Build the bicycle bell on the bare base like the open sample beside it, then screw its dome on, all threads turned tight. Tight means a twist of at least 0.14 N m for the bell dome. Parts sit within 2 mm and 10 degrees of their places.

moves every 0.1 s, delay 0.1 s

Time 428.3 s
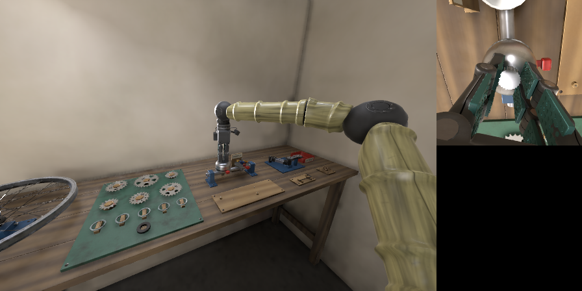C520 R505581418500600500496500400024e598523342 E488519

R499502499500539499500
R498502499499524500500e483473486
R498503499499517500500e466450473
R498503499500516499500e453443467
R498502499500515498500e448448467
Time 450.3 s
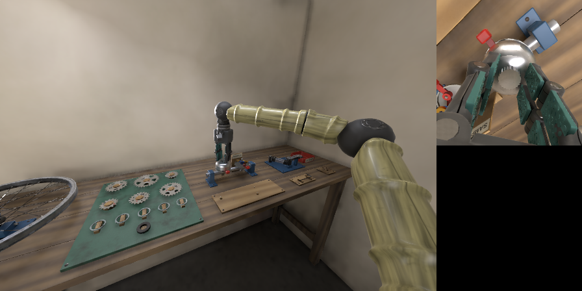C520 R505582418500600500410500544034e601535347 E488519

R499500500500448499500
R500500499500447500500
R500499500500447500500
R500500500500451500500
R499500500500469499500
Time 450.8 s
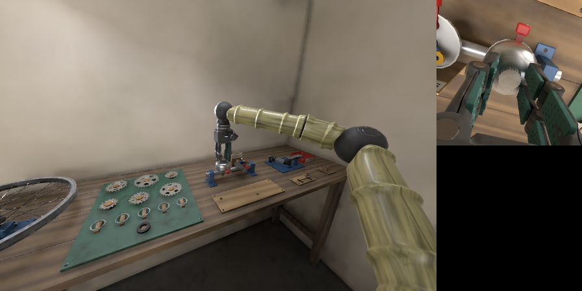C520 R505582418500600500413500450034e602541349 E488519

hold
R499500499500498500500
hold
R500500500
R500499500500501500481
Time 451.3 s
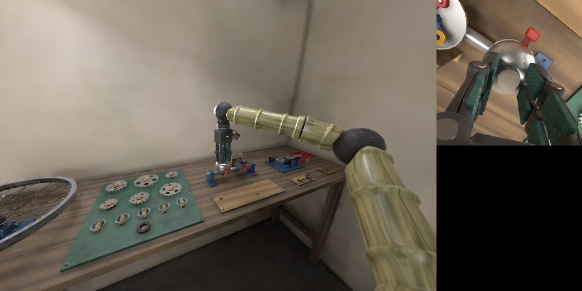C520 R505582418500600500424500435034e602543350 E488519

hold
hold
hold
R500500500500503500500
R500500500500521500500
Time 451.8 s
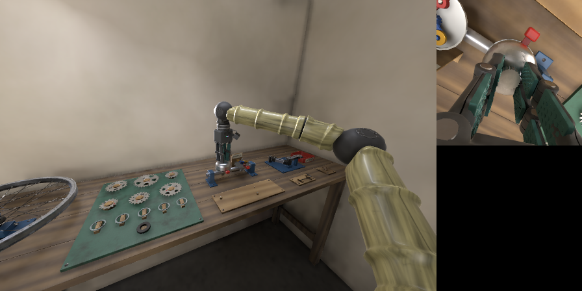C520 R505582418500600500423500436024e602543350 E488519

R500500500500541500500
R500500500500550500500
R500500500500552500500
R500500500500552500500
R500500500500552500500
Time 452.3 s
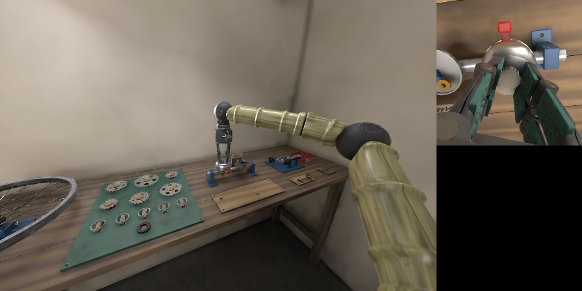C520 R505582418500600500400500510024e602538348 E488519

R500500500500552500500
R500500500500552500500e498491496
R500500500500552500500
R500500500500552500500
R500500500500552500500
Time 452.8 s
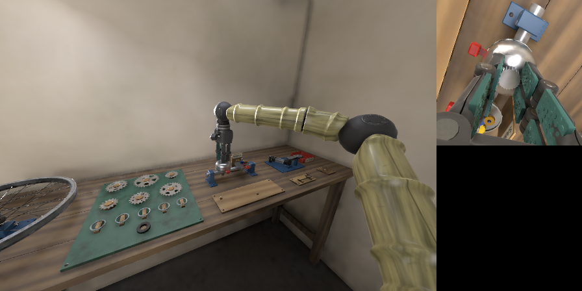C520 R505582418500600500452500588024e600532346 E488519

R500500500500552500500
R500500500500552500500
R500500500500553500500
R499500500500554500500
R499500500500554500500
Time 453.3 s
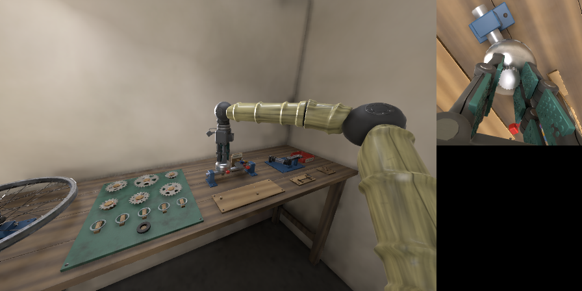C520 R505582418500600500547500588024e598524342 E488519

R499500500500554500500
R499500500500554499500
R499500499500555499500
R499501499500555500500
R499501500500554500500
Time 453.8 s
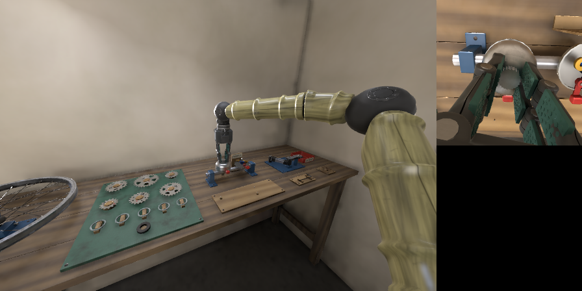C520 R505582418500600500600500505024e594515338 E488519

R499501500500554500500
R499501500500554500500
R499501500500554500500
R499501500500554499500
R499501500500555499500
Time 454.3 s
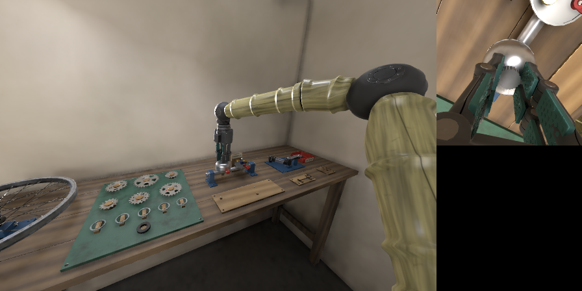C520 R505582418500600500557500418024e587505332 E488519

R499501499500555500500
R499501499500554500500
R499501500499554500500
R499501500499554499500
R499501500500544499500
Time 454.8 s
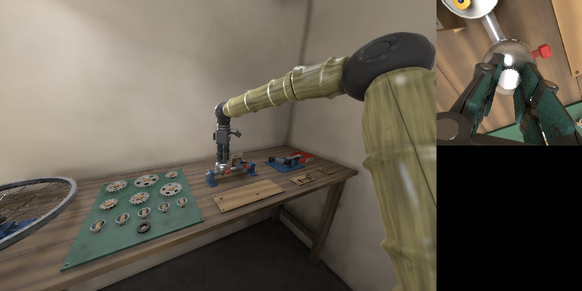C520 R505582418500600500459499409024e575494325 E488519

R499500499500524500500
hold
R499500499500501500500
hold
R499500500500503500500
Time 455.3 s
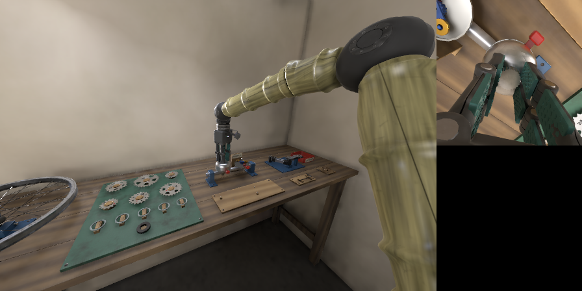C520 R505582418500600500433500425024e568490322 E488519

R499500500500509500500
R499500500500512500500e487493494
R499500500500508500500
hold
hold
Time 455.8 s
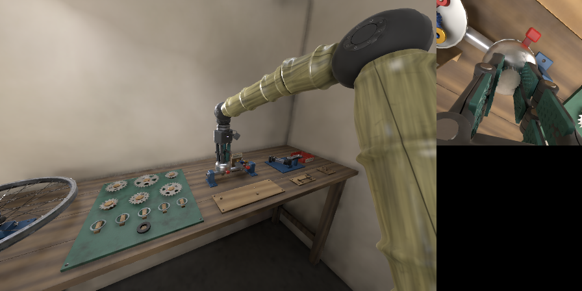C520 R505582418500600500425500434024e565489320 E488519

R499500499500501500520
hold
hold
hold
R500497500
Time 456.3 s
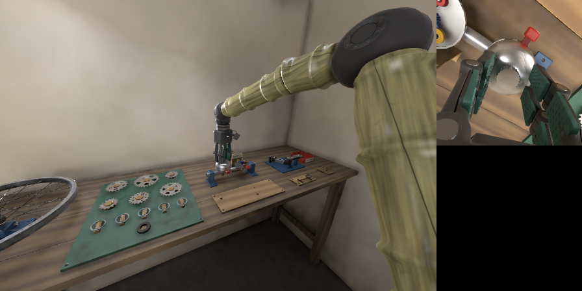C520 R505582418500600500425500434044e565488320 E488519

R500491500
R500484499500499500516
R501476497
R503471493
R506469486
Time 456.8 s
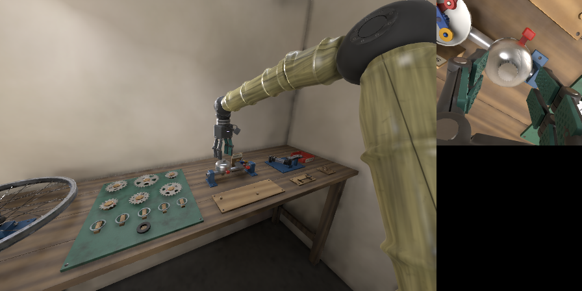C520 R505574417500600500425500434060e565487318 E488519

R508472482
R508478482
R506485486
R504490490
R503493493
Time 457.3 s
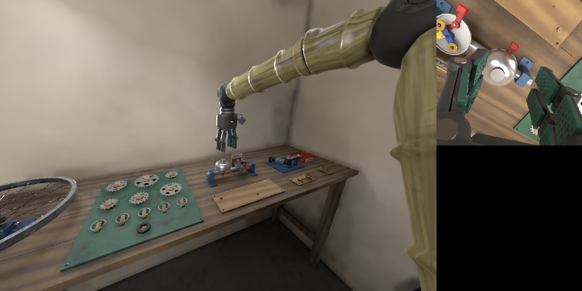C520 R509562409500600500425500434060e570481309 E488519

hold
hold
hold
hold
hold
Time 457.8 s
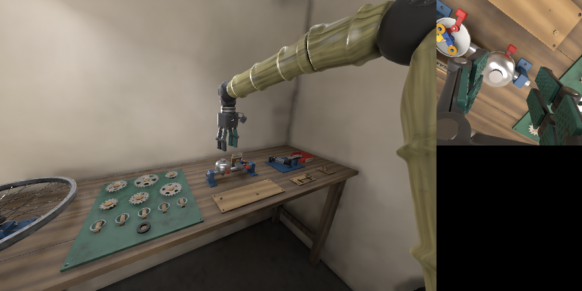C520 R509561408500600500425500434060e571481307 E488519

hold
hold
hold
hold
hold
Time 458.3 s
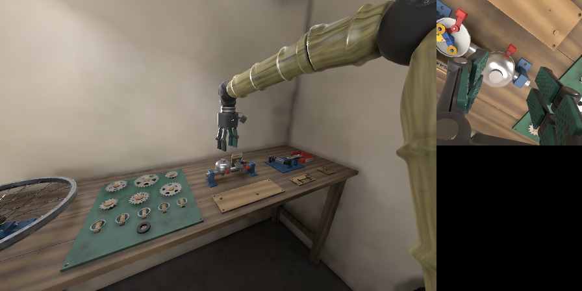C520 R509561408500600500425500434060e571481307 E488519

hold
hold
hold
hold
hold
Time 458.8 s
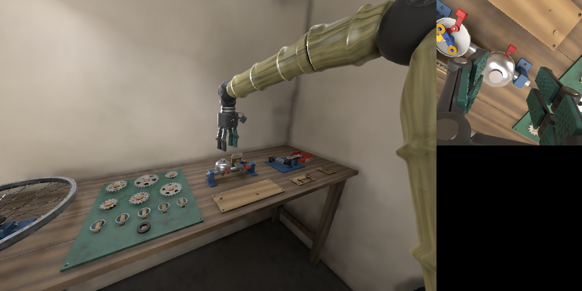C520 R509561408500600500425500434060e571481307 E488519

hold
hold
hold
hold
hold
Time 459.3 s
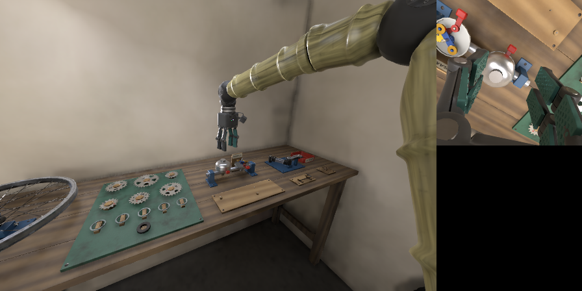C520 R509561408500600500425500434060e571481307 E488519

done
